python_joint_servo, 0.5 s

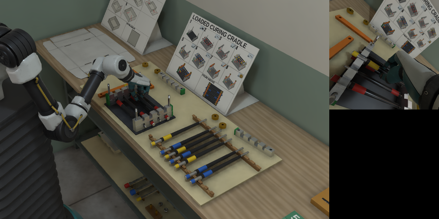R joints 7 13 110 -3 -82 27, 464 -331 61, 0 0 -100, 91 -42 0, 2, tips 15 35 124, 16 58 125, 7 45 62, -10 42 56, -22 42 51. Torso joints 348. Base. Camera -828 -1203 1138, 70 41 -59, 50 -87 0
arm.servo_j([0.126, 0.230, 1.925, -0.055, -1.431, 0.471])
arm.gripper.move(0.002)
arm.move_thumb(0.015, 0.035, 0.124)
arm.move_index(0.016, 0.058, 0.125)
arm.move_middle(0.007, 0.045, 0.062)
arm.move_ring(-0.010, 0.042, 0.056)
arm.move_little(-0.022, 0.042, 0.051)
torso.move(0.348)
base.move(0.000, 0.000, 0.000)

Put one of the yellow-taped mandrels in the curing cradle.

arm.servo_j([0.125, 0.230, 1.924, -0.055, -1.428, 0.472])
arm.gripper.move(0.007)
arm.move_thumb(0.015, 0.031, 0.124)
arm.move_index(0.015, 0.062, 0.126)
arm.move_ring(-0.011, 0.043, 0.056)
